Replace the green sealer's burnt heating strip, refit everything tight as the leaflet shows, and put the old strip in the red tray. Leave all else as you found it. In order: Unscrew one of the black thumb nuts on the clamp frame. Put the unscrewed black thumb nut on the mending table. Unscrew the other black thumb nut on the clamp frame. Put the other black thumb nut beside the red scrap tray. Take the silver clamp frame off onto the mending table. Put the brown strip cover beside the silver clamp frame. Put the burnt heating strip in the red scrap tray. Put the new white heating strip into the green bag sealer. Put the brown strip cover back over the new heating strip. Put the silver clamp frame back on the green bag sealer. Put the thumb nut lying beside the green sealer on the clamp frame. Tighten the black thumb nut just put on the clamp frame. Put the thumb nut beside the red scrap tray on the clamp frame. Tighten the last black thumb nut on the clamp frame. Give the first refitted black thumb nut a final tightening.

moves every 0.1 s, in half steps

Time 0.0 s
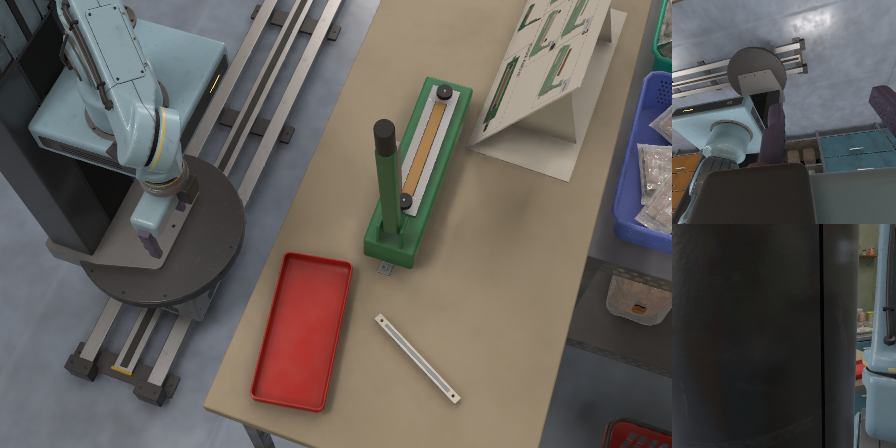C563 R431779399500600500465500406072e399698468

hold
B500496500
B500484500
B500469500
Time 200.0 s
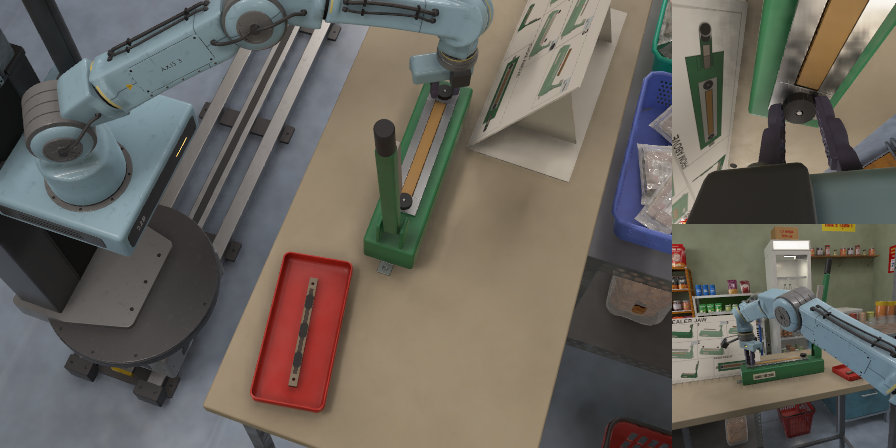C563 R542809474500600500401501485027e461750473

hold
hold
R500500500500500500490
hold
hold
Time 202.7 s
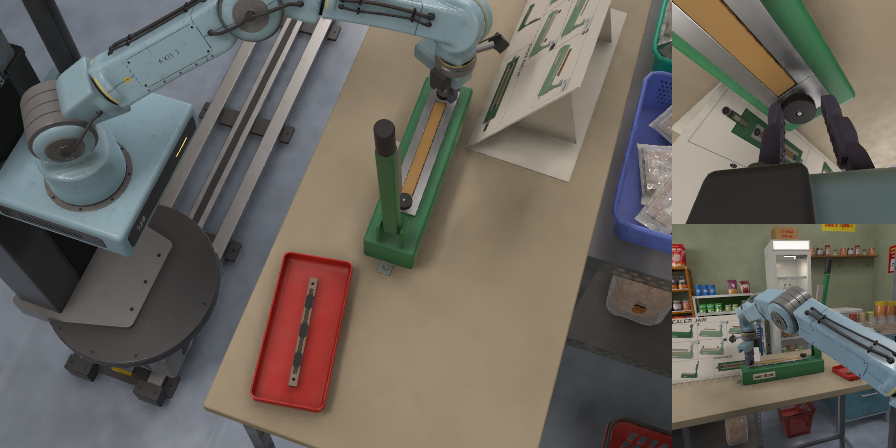C563 R541809471500600500433500574032e460750477

R500500500500500500505
R502498499
R505496496
R503484495
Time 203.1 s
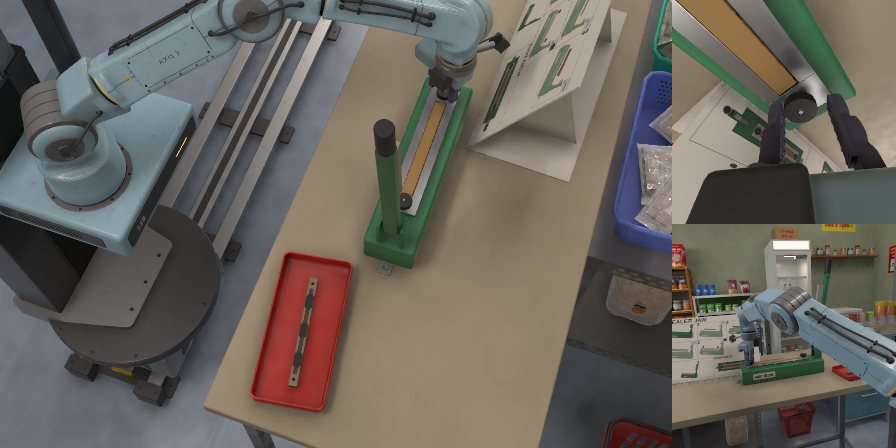C563 R542809471500600500433500574037e460751476

R500468497500500500504
R489450499
R476442498500500500514
R452444500
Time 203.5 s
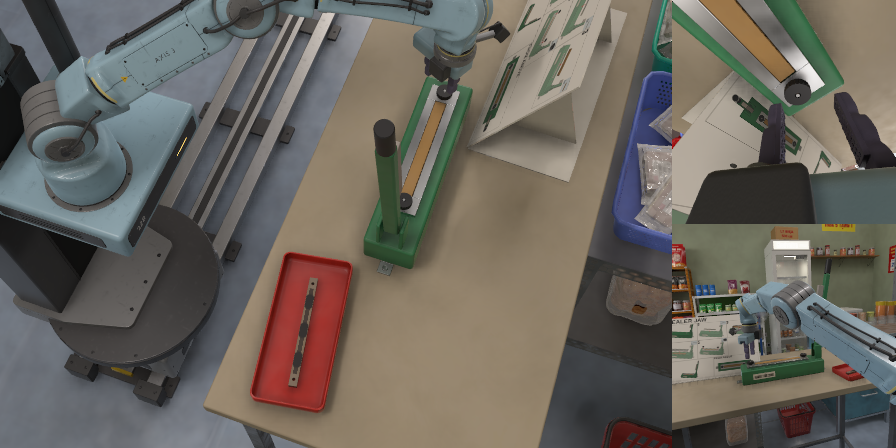C563 R539799470500600500433500574048e457746476

R430452499500500500520
R424456496
R428460495500500500510
R446472496
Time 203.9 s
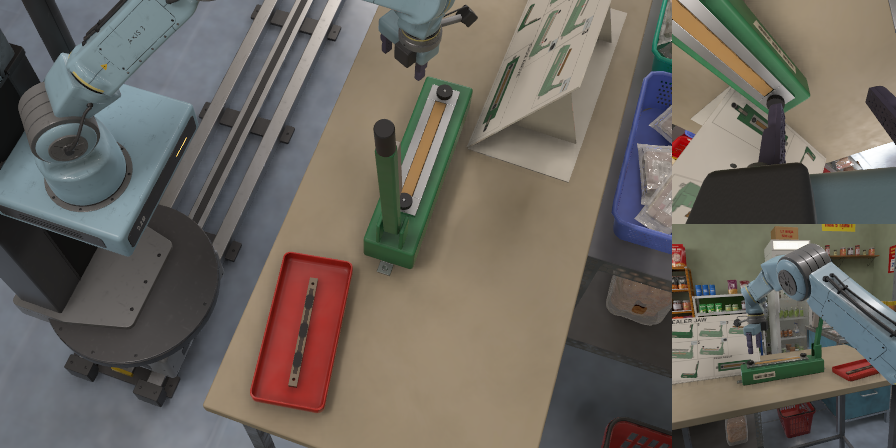C563 R524789470501600501433500574072e443728479

R463482498
R482492499500502503500
R494496499
hold
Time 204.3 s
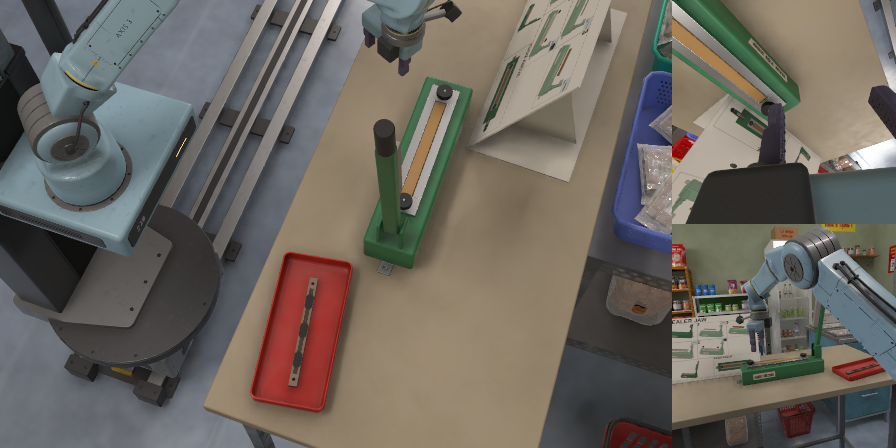C563 R519787470500600501433500575072e438723480

hold
hold
hold
hold
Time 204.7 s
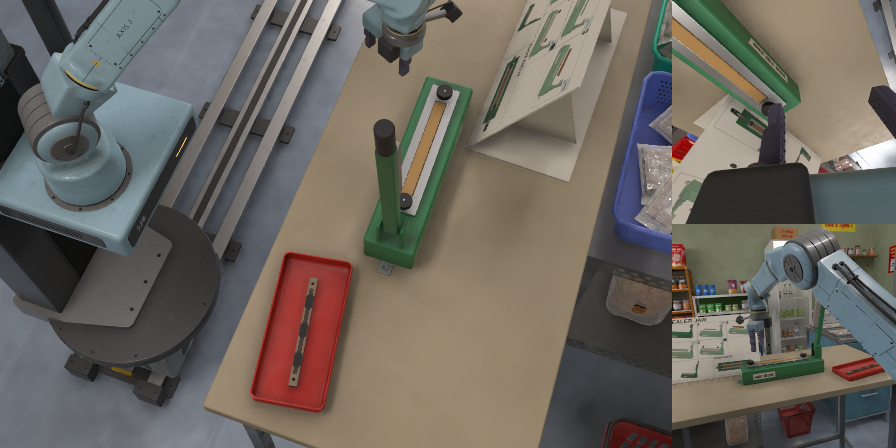C563 R519787470500600501434500575072e438724479

hold
hold
hold
hold
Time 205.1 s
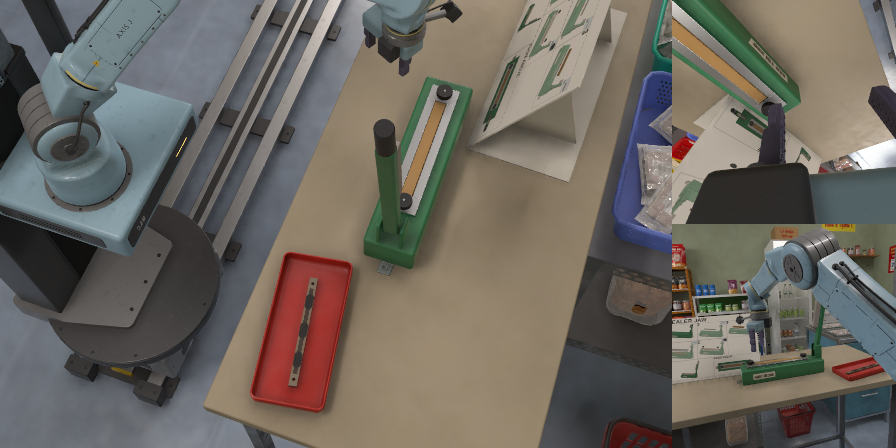C563 R519787470500600501434500575072e438724479

done
